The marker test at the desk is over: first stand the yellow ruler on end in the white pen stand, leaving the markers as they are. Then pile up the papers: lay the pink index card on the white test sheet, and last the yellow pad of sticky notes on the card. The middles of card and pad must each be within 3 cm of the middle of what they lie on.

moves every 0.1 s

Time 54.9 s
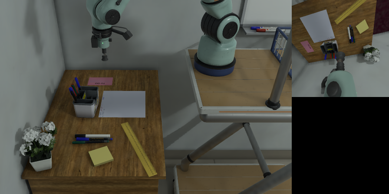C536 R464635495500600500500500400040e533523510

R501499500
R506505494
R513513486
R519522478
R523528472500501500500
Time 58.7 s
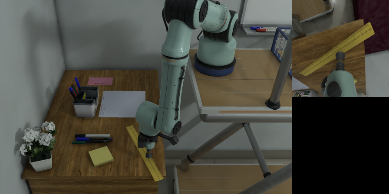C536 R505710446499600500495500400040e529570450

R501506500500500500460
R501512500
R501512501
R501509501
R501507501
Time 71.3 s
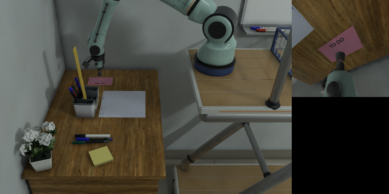C536 R443709585500600500406500534040e486576567

R502520500
R501515500
R501511500
R501507500
R500503500
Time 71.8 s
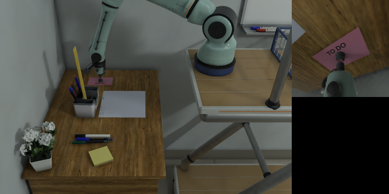C536 R443717585500600500406500534000e483583567

hold
hold
R507488498
R516477495
R527474490
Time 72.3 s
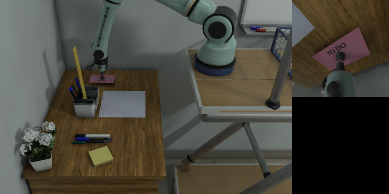C536 R448711584500600500406500534000e485578566

R536477485
R540481479
R540485473
R537490468
R533494463
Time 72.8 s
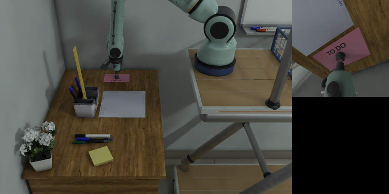C536 R468703570499600500406499534000e488564553

R527498458
R521501456
R515506453
R510511454
R504515458
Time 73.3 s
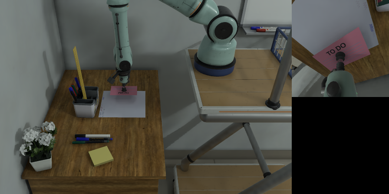C536 R477707546500600500406500534000e485564530

R500518465
R499519477
R499517489
R500512496
R501506499
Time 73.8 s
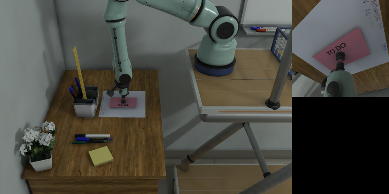C536 R476716537500600500406500534000e481574520

R501502500
hold
hold
hold
R501499500
hold
R501499501
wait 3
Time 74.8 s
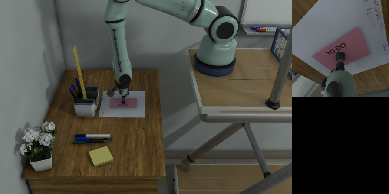C536 R476716537500600500406500534000e480574520

R501499500500500500530
hold
hold
hold
hold
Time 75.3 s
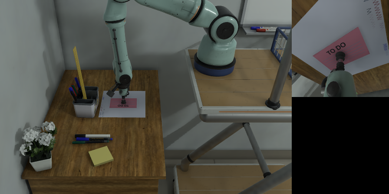C536 R476716537500600500406500534040e480574520

hold
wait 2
R499487492
R497476482
R495475469
R492479459
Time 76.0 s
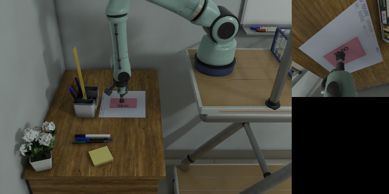C536 R474708527500600500406500534040e485567514

R490483452
R491486450
R491489449e516493465
R491492449e515496468
R490494449e514500469
